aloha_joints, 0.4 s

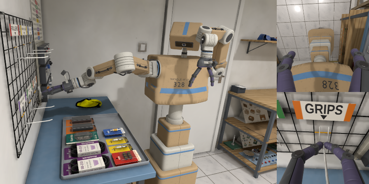R joints 110 36 98 116 16 -54 -37, 48 -848 252, 0 -95 -30, -100 0 0, 0, tips 0 -6 146, 0 10 147. L joints 154 -18 -107 75 -64 66 -80, 281 -43 339, 0 0 -100, 0 -100 0, 126, tips 0 75 146, 0 -74 147. Torso joints 486. Base. Camera 1107 -736 566, -89 35 -28, 35 94 7
[2.681, -0.314, -1.870, 1.317, -1.123, 1.153, -1.393, 1.00, 0.000, 0.075, 0.146, 0.000, -0.074, 0.147, 1.919, 0.624, 1.708, 2.025, 0.284, -0.945, -0.641, 0.00, 0.000, -0.006, 0.146, 0.000, 0.010, 0.147, 0.486, 0.000, 0.000, 0.000]

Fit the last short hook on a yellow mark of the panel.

[2.681, -0.315, -1.871, 1.316, -1.122, 1.154, -1.394, 1.00, 0.000, 0.075, 0.146, 0.000, -0.074, 0.147, 1.922, 0.625, 1.701, 2.006, 0.293, -0.912, -0.637, 0.00, 0.000, -0.003, 0.145, 0.000, 0.003, 0.144, 0.486, 0.000, 0.000, 0.000]
